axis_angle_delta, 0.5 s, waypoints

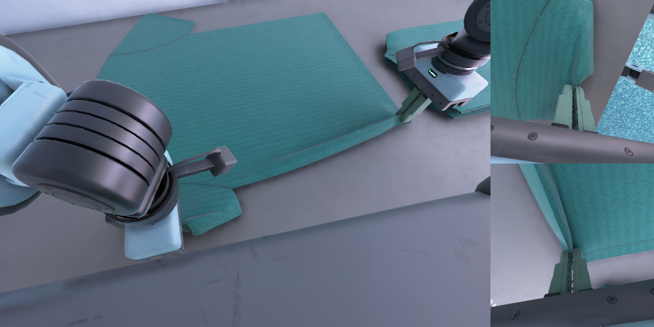R 446 -405 778, -5 0 -100, 100 6 -5, 4. L 308 81 805, -1 8 -100, -100 -5 1, 4. Base. Head -12 63. Camera 219 -13 1141, 44 -9 -89, -20 -98 0

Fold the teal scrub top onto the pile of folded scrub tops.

right position: 1.2 0.0 2.2; rotation: -0.03 1.00 -0.01 4.8; gripper: 0.1
left position: 3.3 0.2 6.1; rotation: 0.14 0.99 0.02 2.1; gripper: 0.1
base: 0.0 0.0 0.0
